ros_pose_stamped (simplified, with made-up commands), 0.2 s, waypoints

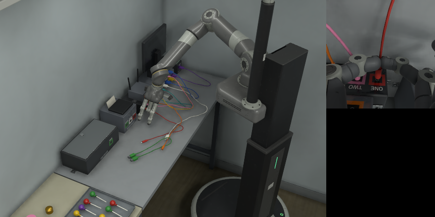R 542 246 42, 16 8 -98, -43 90 0, 0, tips 0 -11 159, 30 95 176, 0 8 162, -30 95 176. Base. Camera -971 1521 1523, 60 -54 -60, -66 -75 1
pose: {position: {x: 0.5415, y: 0.2458, z: 0.0419}, orientation: {x: -0.217, y: 0.972, z: 0.020, w: 0.088}}
gripper: {position: 0.0000}
thumb: {thumb_x: 0.0000, thumb_y: -0.0114, thumb_z: 0.1588}
index: {index_x: 0.0303, index_y: 0.0949, index_z: 0.1758}
middle: {middle_x: 0.0000, middle_y: 0.0078, middle_z: 0.1622}
ring: {ring_x: -0.0303, ring_y: 0.0948, ring_z: 0.1763}
base: {forward: 0.0000, left: 0.0000, turn_left: 0.000}

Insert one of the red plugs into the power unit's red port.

pose: {position: {x: 0.5453, y: 0.2471, z: 0.0416}, orientation: {x: -0.218, y: 0.972, z: 0.020, w: 0.088}}
thumb: {thumb_x: 0.0000, thumb_y: -0.0060, thumb_z: 0.1554}
index: {index_x: 0.0303, index_y: 0.0953, index_z: 0.1759}
middle: {middle_x: 0.0000, middle_y: -0.0031, middle_z: 0.1553}
ring: {ring_x: -0.0303, ring_y: 0.0947, ring_z: 0.1764}
base: {forward: 0.0001, left: 0.0000, turn_left: 0.000}
